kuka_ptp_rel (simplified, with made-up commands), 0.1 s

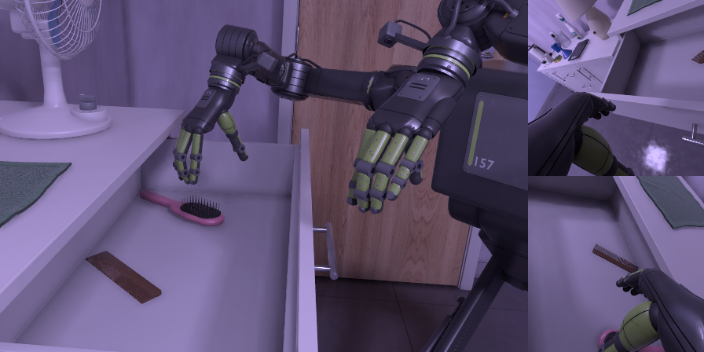R joints 62 84 -42 112 -92 82 -150, 417 -383 145, -16 13 -98, 99 1 -16, 96, tips 15 -12 123, 21 106 124, 4 106 125, -13 107 122, -28 104 102. L joints 111 16 -80 108 77 -99 89, 426 -16 228, 0 0 -100, -100 0 0, 96, tips 15 12 123, 21 -106 124, 4 -106 125, -13 -107 122, -28 -104 102. Torso joints 274. Camera 907 298 443, -62 -70 -35, -76 65 4

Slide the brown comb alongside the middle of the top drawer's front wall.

R: PTP_REL {A1 3.62, A2 -2.43, A3 -3.66, A4 -0.81, A5 -0.20, A6 1.71, A7 0.70}
L: PTP_REL {A1 -0.11, A2 0.01, A3 -0.10, A4 0.12, A5 -0.12, A6 0.06, A7 0.11}
SET_torso({t1 1.3})
